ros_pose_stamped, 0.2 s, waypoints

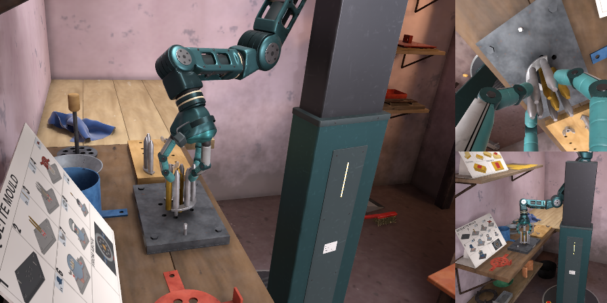R -112 408 131, 4 1 -100, 94 34 4, 43, tips 0 -6 151, 36 21 152, -37 21 152. Base. Camera -863 740 539, 80 -45 -39, -46 -89 8
pose: {position: {x: -0.1117, y: 0.4080, z: 0.1311}, orientation: {x: 0.575, y: 0.818, z: 0.014, w: 0.012}}
gripper: {position: 0.0434}
thumb: {thumb_x: 0.0000, thumb_y: -0.0057, thumb_z: 0.1509}
index: {index_x: 0.0365, index_y: 0.0211, index_z: 0.1521}
middle: {middle_x: -0.0365, middle_y: 0.0211, middle_z: 0.1520}
base: {forward: 0.0000, left: 0.0000, turn_left: 0.000}

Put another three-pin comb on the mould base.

pose: {position: {x: -0.1104, y: 0.4075, z: 0.1279}, orientation: {x: 0.575, y: 0.818, z: 0.015, w: 0.012}}
gripper: {position: 0.0286}
thumb: {thumb_x: 0.0000, thumb_y: 0.0094, thumb_z: 0.1419}
index: {index_x: 0.0035, index_y: 0.0061, index_z: 0.1391}
middle: {middle_x: -0.0045, middle_y: 0.0081, middle_z: 0.1400}
